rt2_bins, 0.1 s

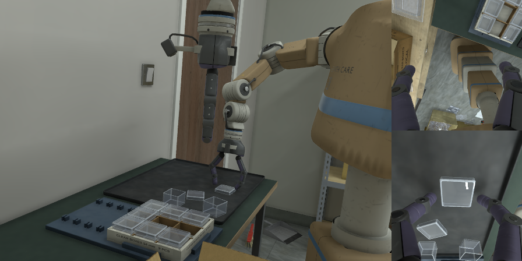R 286 -395 32, 5 13 -99, -91 42 0, 63, tips 0 -40 146, 0 39 147. L 363 161 315, 0 0 -100, 0 -100 0, 126, tips 0 75 146, 0 -74 147. Base. Camera 364 776 422, 3 -98 -19, -100 -4 8

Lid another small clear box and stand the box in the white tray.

0 128 128 125 128 128 128 147 128 130 128 128 126 128 128 128 128 128 128 128 0 128 128 128 128 128 128 128 128 128
